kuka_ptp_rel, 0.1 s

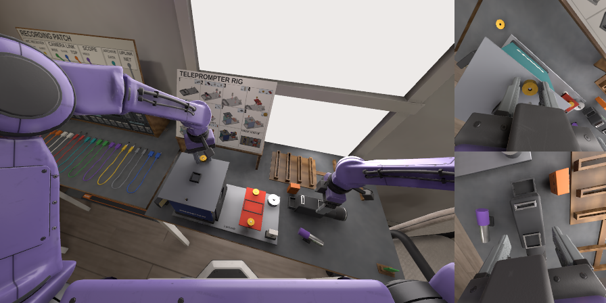R joints 149 51 -4 125 -66 -46 -25, 375 -356 914, 0 0 -100, 97 -25 -1, 76. L joints 139 -1 24 97 -7 -54 65, 503 92 1014, 0 0 -100, 28 -96 0, 37. Torso joints 820. Base. Head 0 52. Camera 126 0 1529, 62 0 -78, 0 -100 0

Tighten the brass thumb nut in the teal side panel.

L: PTP_REL {A1 0.81, A2 -2.43, A3 -1.82, A4 -0.02, A5 4.33, A6 0.51, A7 8.74}
